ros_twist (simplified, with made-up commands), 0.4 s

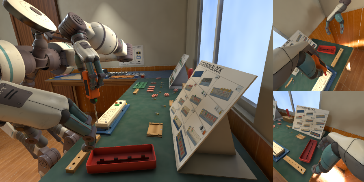R 732 -437 154, -15 40 -90, 94 33 0, 80, tips 21 8 153, 30 108 155, 6 108 155. L 623 -182 213, -2 1 -100, -92 40 2, 36, tips 21 -29 153, 29 -85 154, 5 -85 154. Base. Camera 975 -629 329, -32 90 -28, 95 32 -6

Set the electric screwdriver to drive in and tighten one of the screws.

right_twist: {linear: {x: 0.000, y: 0.000, z: 0.000}, angular: {x: 0.00, y: 0.00, z: 0.00}}
right_gripper: {position: 0.080}
right_thumb: {thumb_x: 0.000, thumb_y: 0.000, thumb_z: 0.000}
right_index: {index_x: 0.000, index_y: 0.000, index_z: 0.000}
right_middle: {middle_x: 0.000, middle_y: 0.000, middle_z: 0.000}
left_twist: {linear: {x: 0.001, y: 0.001, z: -0.004}, angular: {x: 0.00, y: 0.00, z: 0.00}}
left_gripper: {position: 0.021}
left_thumb: {thumb_x: 0.000, thumb_y: 0.000, thumb_z: 0.000}
left_index: {index_x: 0.000, index_y: 0.000, index_z: 0.000}
left_middle: {middle_x: 0.000, middle_y: 0.000, middle_z: 0.000}
cmd_vel: {linear: {x: 0.000, y: 0.000}, angular: {z: 0.000}}
